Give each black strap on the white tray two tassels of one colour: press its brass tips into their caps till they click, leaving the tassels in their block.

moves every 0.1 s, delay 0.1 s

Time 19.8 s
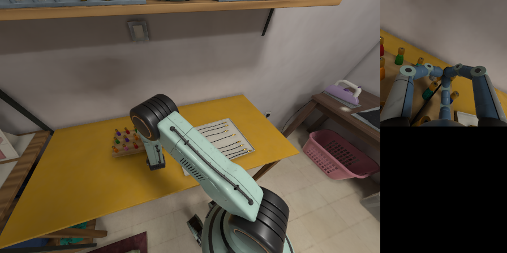C549 R439649380471503596596501529004t500489632i508506632m495508632e474562312 E466549

R500503500
R500506500500500501500
R500507501
R500505502
R501505501499500501500
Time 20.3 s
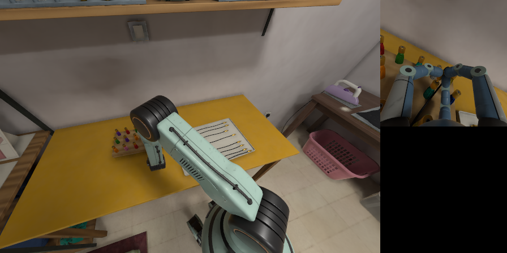C549 R439651380471503596596502529004t500489632i508506632m495508632e473565313 E466549

R501505500
R500504500499500501500t500511493i488492489m510489489
Rt500512492i486491488m511488488
R500502500500500500500t500513491i484490486m513487486
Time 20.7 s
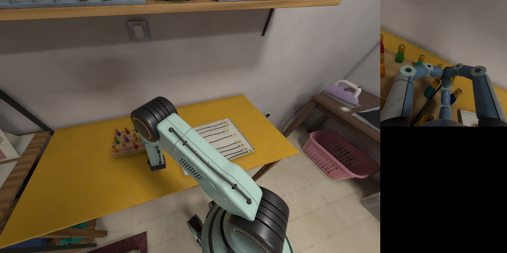C549 R439652381471503596596504529004t500489632i509506632m496508632e473565313 E466549

Rt500514490i484490485m513487485
hold
R500503500t500515489i482489483m514486483
R500505500499500501500
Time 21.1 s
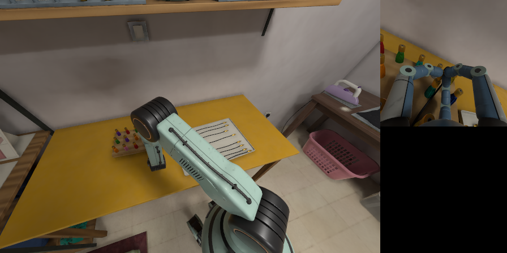C549 R439652381471503596596504529004t500489632i508506632m497508632e473566313 E466549

R500507499498500502500
R500508499
R500507500499500501500
hold
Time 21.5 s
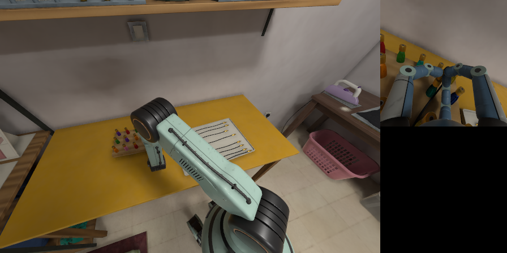C549 R438654380471504596596506529004t500490632i509505632m498508631e472567314 E466549

hold
Ri481489483m514487483
R500502500t500513491i484490486m511488486
R500500500t500503496i494496493m500494494
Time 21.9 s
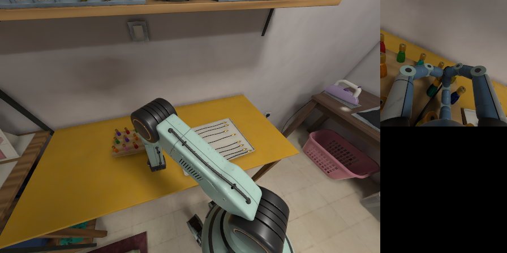C549 R438654381471504596596507529004t500490632i509505632m498508631e473567314 E466549

Rt500493500i506503499m489501500
R500500500t500490501i509505501m485503501
Rt500490502i511506502m484503502
R500499500i507504502
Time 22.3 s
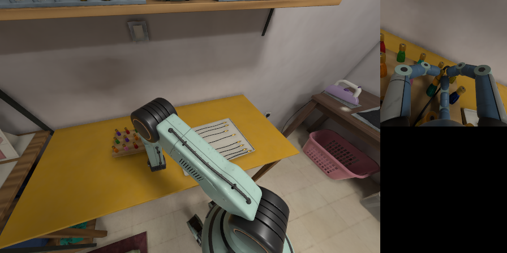C549 R439654380471504596596507529021t500480633i516509632m485510632e473566313 E466549

Rt500498500i502501501m496501501
Rm500500501
Rt500501500
hold
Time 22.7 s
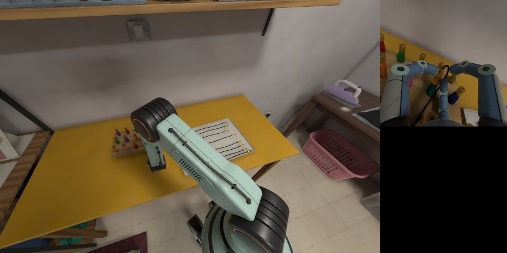C549 R439654380471504596596507529027t500478633i518511633m481511633e473566313 E466549

R500499500
R501489497
R502477494
R503464492
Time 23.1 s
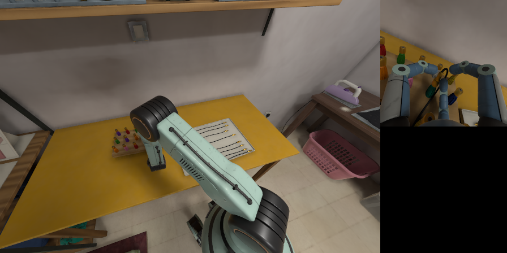C549 R439649379471504596596507529026t500479633i518510633m481511633e474561312 E466549

R503455490500501501500
R503456487495506512500
R504464484490511524500
R504475482488514530500
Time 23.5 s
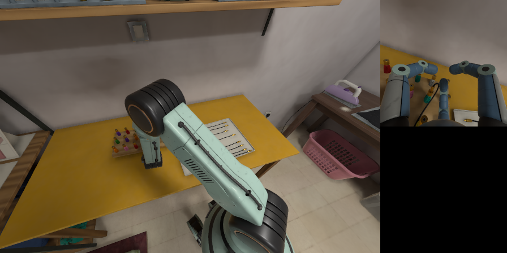C549 R440632374476506597595520523026t500479633i518510633m482511633e479548305 E466549

R505483481487516532500
R505489481487517532500
R505493481488518532500
R504496483489518532500
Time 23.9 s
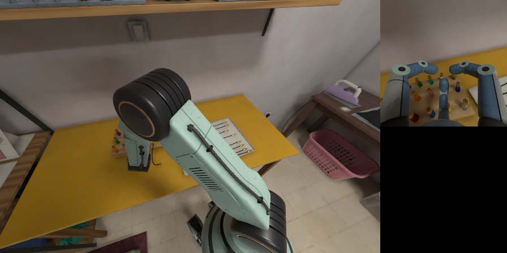C549 R443626366493517598577564494026t500479633i518510633m482511633e482537295 E466549

R503497484490519532500
R504498485490519531500
R504498486490520531500
R504499487491520530500
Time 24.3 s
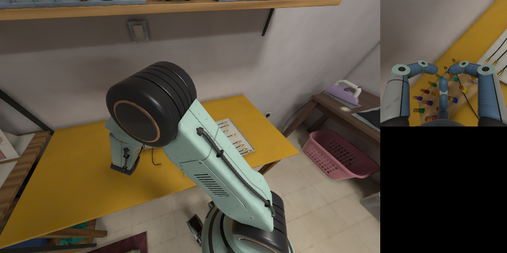C549 R446625359509533594532589466026t500479633i518510633m482511633e485532288 E466549

R503499487492521530500
R504499488492522529500
R504499488492523528500
R504500488492524528500
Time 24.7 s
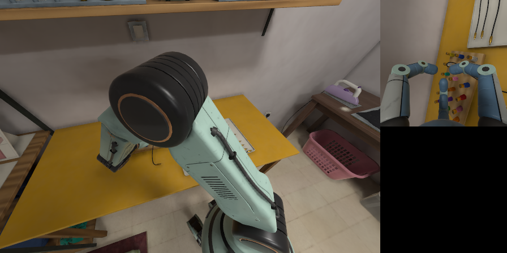C549 R447625353519550585478586454026t500479633i518510633m482511633e489528286 E466549

R503500488492525528500
R504502489492526527500
R504502489493526525500
R505502489493527524500
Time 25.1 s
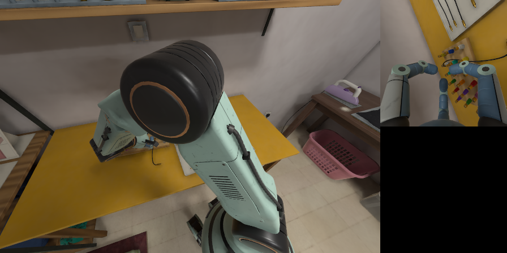C549 R449626347524568569429561465026t500479633i518510633m482511633e494524285 E466549

R504503489493528524500
R504505489493529523500
R504506490492530521500
R505507489492531520500
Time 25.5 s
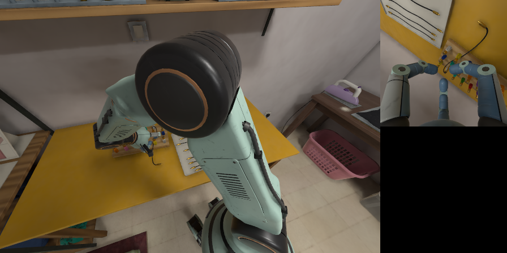C549 R451628342523583551404528497026t500479633i518510633m482511633e498522285 E466549

R505508490493531519500
R504510490493532517500
R504512491492533515500
R504514491491534514500
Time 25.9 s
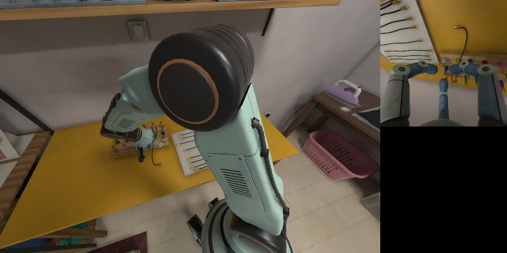C549 R453633336518594529413502548026t500479633i518510633m482511633e502521287 E466549

R504517492492534513500
R503521494492535511500
R502523495492534508500
R501524497494524505500
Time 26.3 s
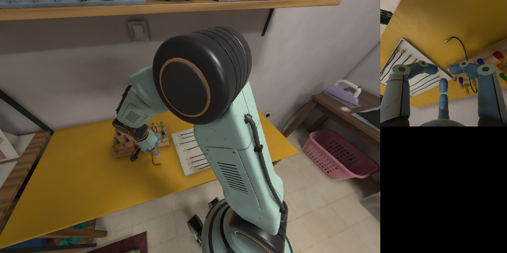C549 R453641333512599512444497583026t500479633i518510633m482511633e502522290 E466549

R502524498496512503500
R501515498498504501500
hold
R500500500500500500500
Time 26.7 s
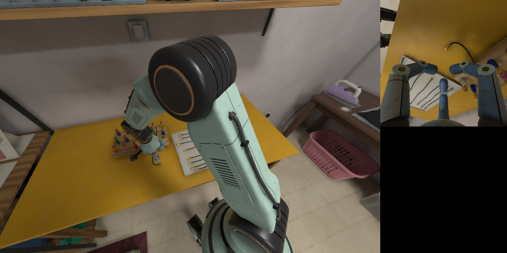C549 R454649332511599504460500591026t500479633i518510633m482511633e499525295 E466549

hold
R500501500
R497508501500503500500
R495517501500508500500
R495527502500516501500
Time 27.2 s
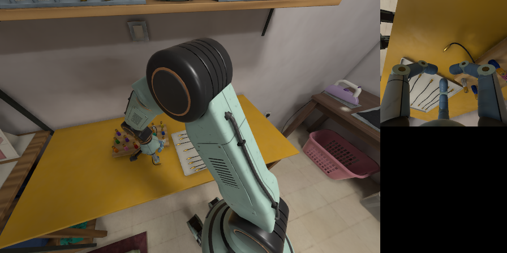C549 R453651332511599504463500593026t500479633i518510633m482511633e498526296 E466549

R497534501501523501500
R499536501501523500500
R499534500500518500500
R499528500500510500500
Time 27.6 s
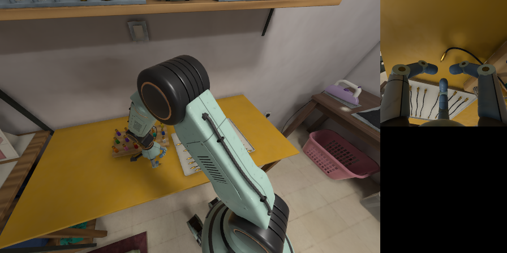C549 R452668332511599500496500600026t500479633i518510633m482511633e489537303 E466549

R500521500
R500512500
hold
hold
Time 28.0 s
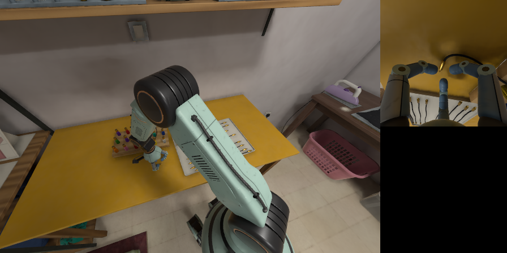C549 R452674332511599500499500600026t500479633i518510633m482511633e486540305 E466549

hold
R499500499500495500500
R498501499500491501500
R497501499500489501500
R497501498500490500500
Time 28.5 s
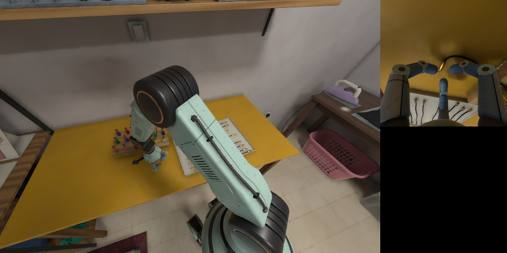C549 R451674332510599501490500600026t500479633i518510633m482511633e486540304 E466549

R498501499500494500500
hold
hold
hold
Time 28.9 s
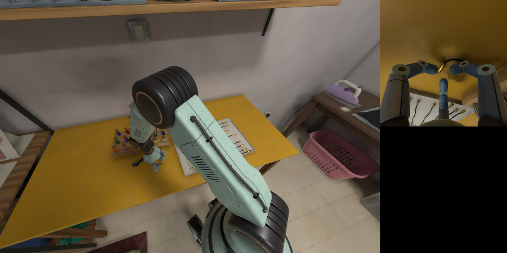C549 R450674332510599502483500599026t500479633i518510633m482511633e485540304 E466549

R500503499t500502499i497498498m503498498
R500506499499499499500t500506496i491495494m509495494
R500508500t500502499i497498498m503498498
R500509500500500500500t500507497i491495495m509495495
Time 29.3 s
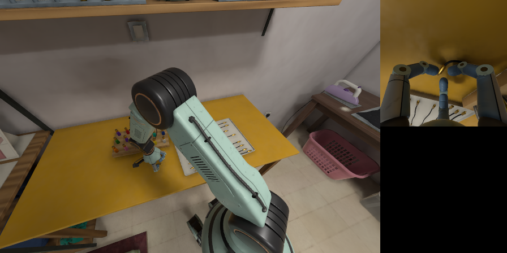C549 R450676332511599501482501598015t500483630i512507629m487507629e484542305 E466549

R500508500t500499501i500500502m499500502
R500505500t500505498i493496497m507496497
R500503500t500499501i501501502m499501502
R500501500t500499502i505503503m496502503
